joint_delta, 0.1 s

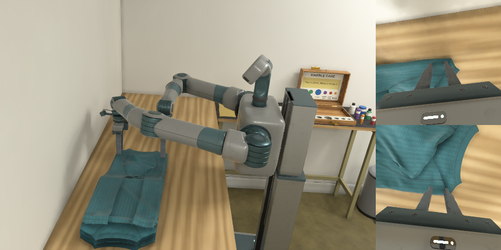R joints 90 37 -93 125 -92 88 -97, 482 -140 38, 1 0 -100, 9 -100 0, 38. L joints 93 -10 -102 46 -80 83 -119, 708 -131 38, 1 0 -100, 10 -100 0, 38. Torso joints 600. Base. Camera 264 1439 977, 6 -90 -44, -99 -9 6

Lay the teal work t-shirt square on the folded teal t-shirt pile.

R490501493494493497494500 L490492497487497494496500 B500500500
